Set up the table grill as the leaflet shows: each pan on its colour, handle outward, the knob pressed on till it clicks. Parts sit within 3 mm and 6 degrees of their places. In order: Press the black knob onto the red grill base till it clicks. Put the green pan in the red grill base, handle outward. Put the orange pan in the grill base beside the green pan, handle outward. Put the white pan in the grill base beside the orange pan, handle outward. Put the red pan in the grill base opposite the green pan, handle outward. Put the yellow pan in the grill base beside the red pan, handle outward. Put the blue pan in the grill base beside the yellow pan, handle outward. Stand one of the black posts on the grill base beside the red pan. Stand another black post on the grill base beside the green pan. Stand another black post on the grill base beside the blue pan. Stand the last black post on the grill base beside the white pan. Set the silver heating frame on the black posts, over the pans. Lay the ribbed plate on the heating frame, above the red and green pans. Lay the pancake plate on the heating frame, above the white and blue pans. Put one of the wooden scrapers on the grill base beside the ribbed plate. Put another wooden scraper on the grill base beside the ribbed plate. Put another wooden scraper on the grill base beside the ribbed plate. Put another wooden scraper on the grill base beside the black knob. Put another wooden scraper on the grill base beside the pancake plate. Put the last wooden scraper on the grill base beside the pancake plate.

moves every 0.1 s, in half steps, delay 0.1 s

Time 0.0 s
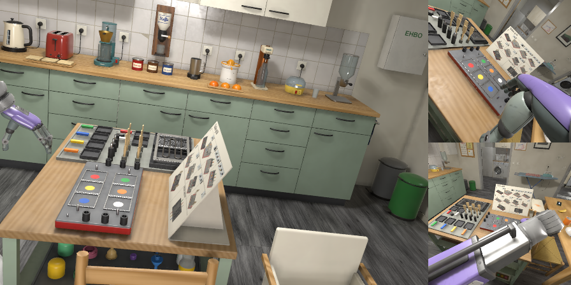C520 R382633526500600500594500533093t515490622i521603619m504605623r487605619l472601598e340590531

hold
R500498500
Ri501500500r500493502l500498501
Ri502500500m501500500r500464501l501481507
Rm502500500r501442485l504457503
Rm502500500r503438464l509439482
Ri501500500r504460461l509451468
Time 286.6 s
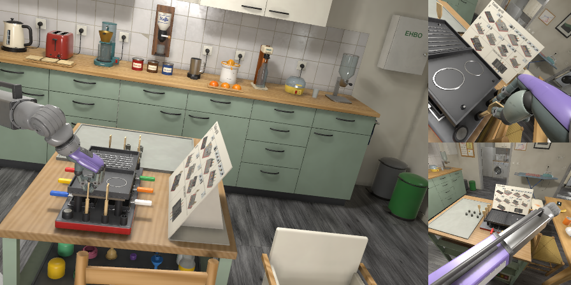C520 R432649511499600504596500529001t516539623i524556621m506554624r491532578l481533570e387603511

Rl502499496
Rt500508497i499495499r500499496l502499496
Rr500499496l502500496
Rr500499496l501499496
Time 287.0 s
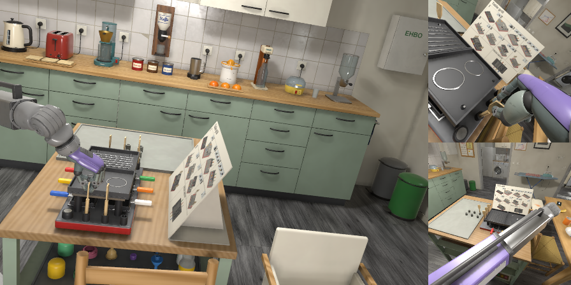C520 R432650511498600504596500529000t516540622i524556621m506554623r491531575l483531566e387603511

Rr500499496l501499496
Ri500497499r500499496l501499496
R497496503497510500500
R495494504493522498500r500499496
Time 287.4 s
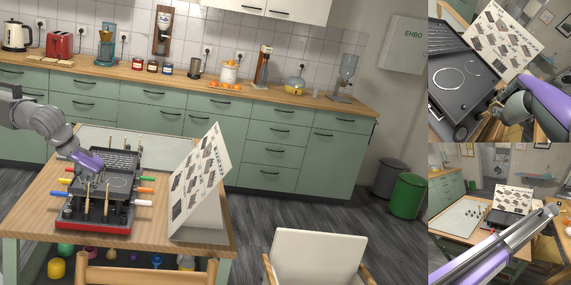C520 R432650511498600504596500529000t515540622i523555621m506554623r492529570l484530561e387603511

R495492507493526498500
R498492507495526497500r500500496l500501499
R498494504496516498500
hold
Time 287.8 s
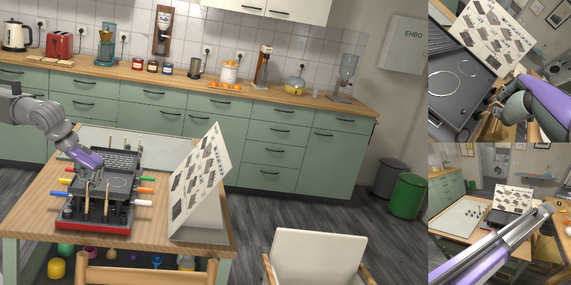C520 R432649511500600500599500512000t515540622i524555621m506554623r492528568l484530558e383602518

hold
Rr500500497
hold
R498500501499496498500
R498502501497494497500
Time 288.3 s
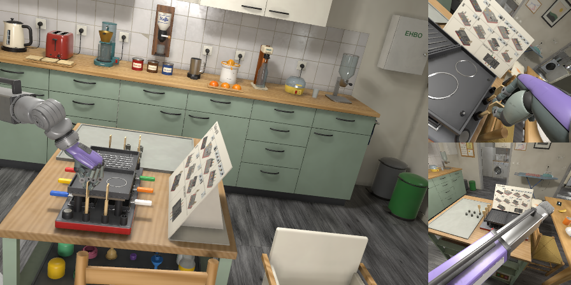C520 R432648511500600499600500509000t515540622i524555621m506554623r492529566l483531557e383602519

R498504501
R500504500
R500504500
R498504501
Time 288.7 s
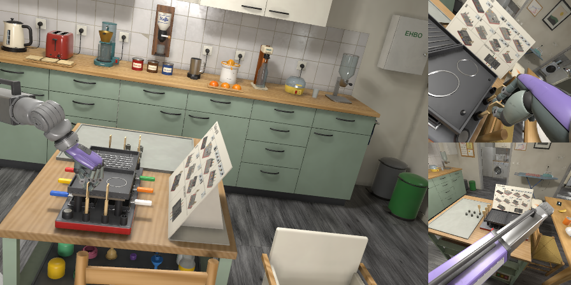C520 R432649511502600498599499512000t515540622i524555621m506554623r492529565l483531557e383603519

R498502501
hold
hold
R497500503
R498500504
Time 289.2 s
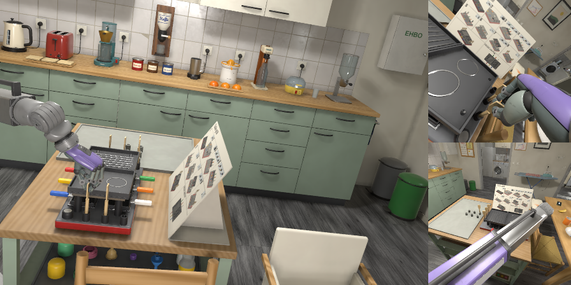C520 R432650511502600498599499512000t515540622i524555621m506554623r492529565l483531557e383603519

R498500504
hold
hold
hold
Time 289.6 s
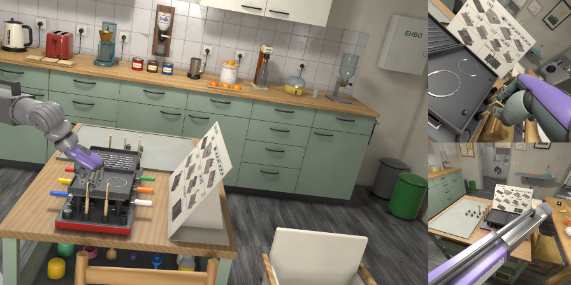C520 R431650512501600498599499512000t515540622i524555621m506554623r492529565l483531557e382603519

hold
Rt501506498m500497499
Rt500502500i500499500m500499500r500500499l500500501
Rt500499500i500501500m500501500r500500501l499500500
Rr499500500l501500500
Rt500499499i500501500r500500499l501500500
Ri500501501m500501500r500500499
Rt500497500i500503501m500503500
Rt500494500i500506501m500507500r500500503l500500503
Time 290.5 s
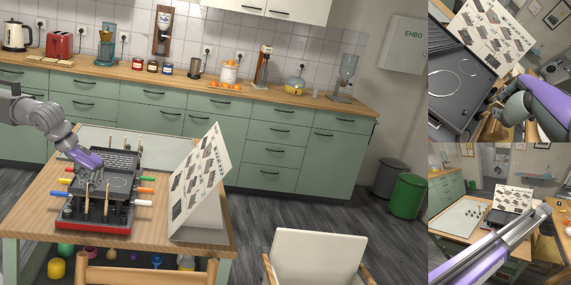C520 R431650512501600498599499512003t515538622i524556622m506556623r492529566l483531557e382603519

Rt500493500i500508501m500509500r499501505l499500509
Rr499501505l499501507
Rl500500504
Rr500501503l501500505
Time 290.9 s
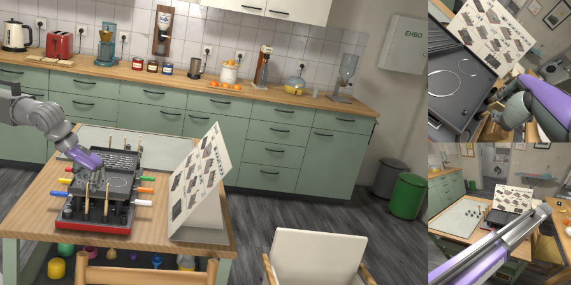C520 R431650512501600498599499512018t515531622i524564623m506564623r492529571l482531563e382603519

Rr500501503l501500505
Rr500501503
R498494501r500501503
R498478501r500501503l500501502
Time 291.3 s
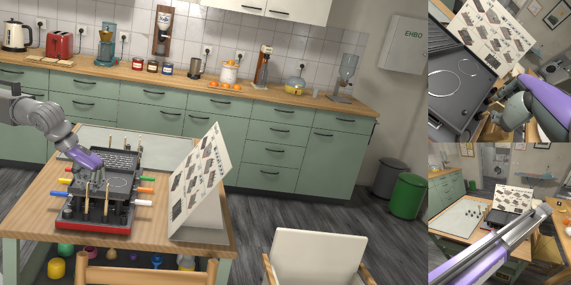C520 R431650512501600498599499512020t515530622i524565623m506565623r492531575l482531567e382603519

R498460504t500499500i500501500m500501500l500501502
R503454521t500498500
R507460544i500501500l500501502
R509474574500498500500
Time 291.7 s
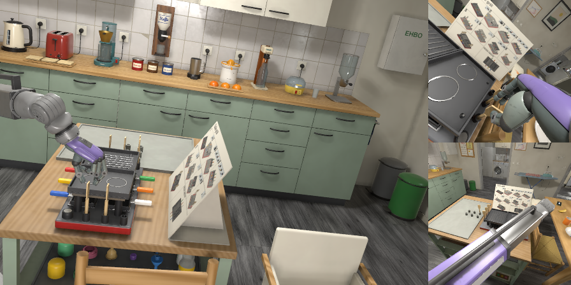C520 R432643514502600498599499512021t515529622i524566623m506566623r492532578l482532569e383598521

R510484597
R512492611
R515494614501498502500
R515496612
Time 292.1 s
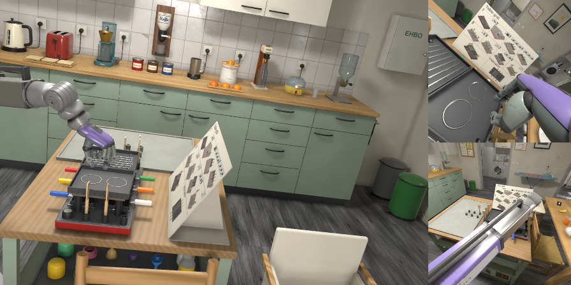C520 R434640533501600498599499513023t515528622i524566623m506566623r492532579l482532570e384595537

R515496612
R514498610502498499500
R514498613
R514498610
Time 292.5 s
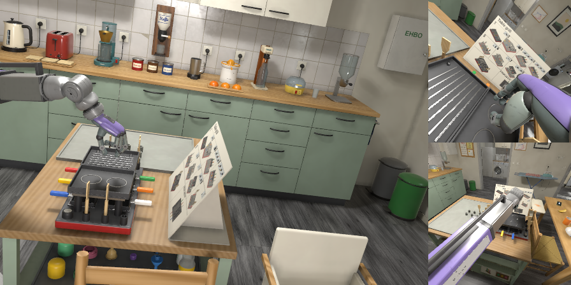C520 R437639557501600498599499514023t515528622i524566623m506566623r492532579l482532570e386594557

R514496610
R514498610501498502500
R514498610
R515498612503498500500
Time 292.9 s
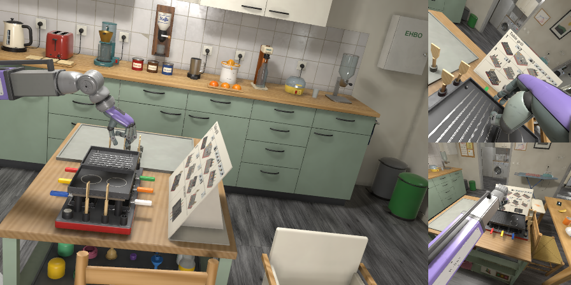C520 R441639581501600499599500514023t515528622i524566623m506566623r492532579l482532570e389594577

R514498610
R514500610
R514500610500498500500
R514504610
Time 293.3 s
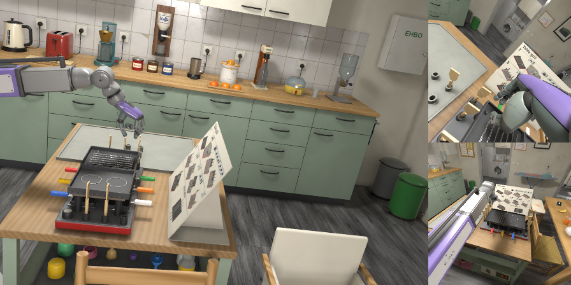C520 R444639605500600499599500515023t515528622i524566623m506566623r492532579l482532570e392594596

R513508609503498500500
R511514604
R511522594
R507530563
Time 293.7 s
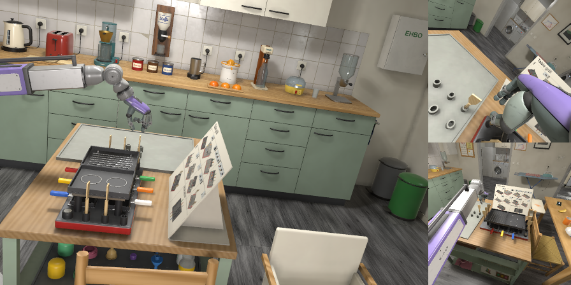C520 R447641628500600500599500516023t515528622i524566623m506566623r492532579l482532570e396596616

R502532530
R500520506
hold
R499498498
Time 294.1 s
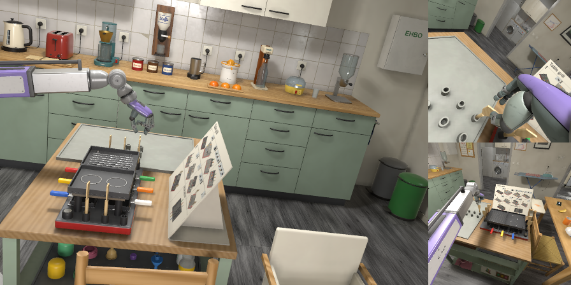C520 R448647637500600500599500516023t515528622i524566623m506566623r492532579l482532570e397601623

R499498498
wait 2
R499498496
hold
R499498496
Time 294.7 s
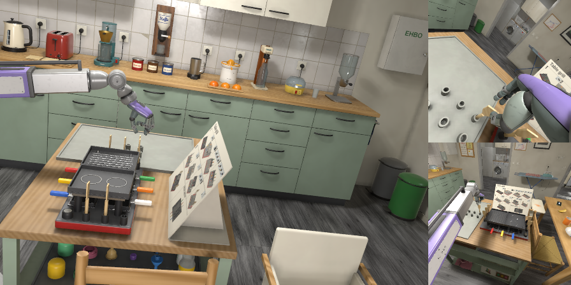C520 R448648637500600500599500517023t515528622i524566623m506566623r492532579l482532570e397601623

hold
hold
hold
R499506498500498500500
R497516500
